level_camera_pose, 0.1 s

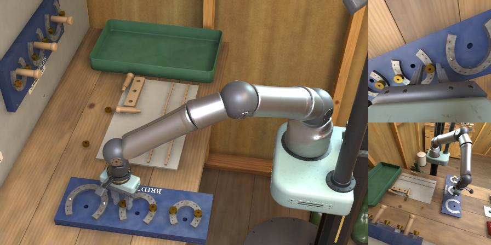R -189 1320 1037, 0 100 0, -91 -1 42, 34. Base. Camera 1373, 0 69 72, 100 0 0
R453830509500600500409499542034 B500500500

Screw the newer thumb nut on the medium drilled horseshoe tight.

R453830509500600500400500497034
